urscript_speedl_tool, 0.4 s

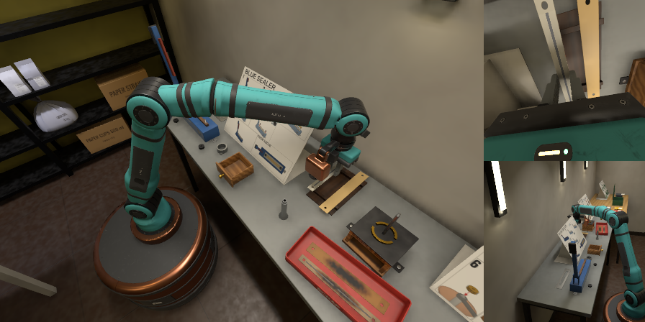R 258 632 513, 0 100 0, 61 0 -79, 21. Base. Camera 710, -7 74 67, 100 9 0

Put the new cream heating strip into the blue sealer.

speedl(in_tool([-0.105, -0.016, -0.147, 0.09, 0.97, -0.36]), a=5)
rq_move(255)
set_base([0.000, 0.000, 0.000])
